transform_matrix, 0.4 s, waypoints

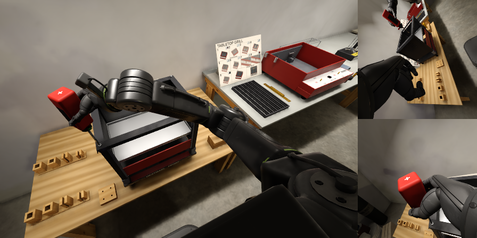R 467 115 584, -5 86 -50, 100 2 -6, 40, tips 8 10 104, 16 61 104, 5 64 106, -11 72 102, -23 59 92. L 314 513 489, 17 5 -98, -46 89 -3, 8, tips 14 -25 90, 14 -55 92, 5 -37 62, -8 -33 55, -18 -33 50. Base. Head -23 49. Camera 125 -28 857, 60 -26 -75, -40 -92 0
right matrix: 0.038 0.998 -0.047 0.467 0.506 0.021 0.862 0.115 0.862 -0.056 -0.505 0.584; gripper: 0.040; thumb: 0.008 0.010 0.104; index: 0.016 0.061 0.104; middle: 0.005 0.064 0.106; ring: -0.011 0.072 0.102; little: -0.023 0.059 0.092
left matrix: -0.872 -0.461 0.166 0.314 -0.459 0.887 0.052 0.513 -0.172 -0.031 -0.985 0.489; gripper: 0.008; thumb: 0.014 -0.025 0.090; index: 0.014 -0.055 0.092; middle: 0.005 -0.037 0.062; ring: -0.008 -0.033 0.055; little: -0.018 -0.033 0.050
base: 0.000 0.000 0.000
head: -0.408 0.851

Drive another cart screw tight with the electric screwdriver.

right matrix: 0.038 0.998 -0.047 0.466 0.508 0.021 0.861 0.115 0.861 -0.057 -0.506 0.581; gripper: 0.025; thumb: 0.017 0.058 0.083; index: 0.017 0.038 0.098; middle: 0.005 0.051 0.101; ring: -0.010 0.064 0.101; little: -0.021 0.058 0.092
left matrix: -0.872 -0.460 0.166 0.314 -0.458 0.887 0.054 0.513 -0.172 -0.029 -0.985 0.489; gripper: 0.009; thumb: 0.015 -0.024 0.090; ring: -0.008 -0.033 0.056; little: -0.018 -0.032 0.050
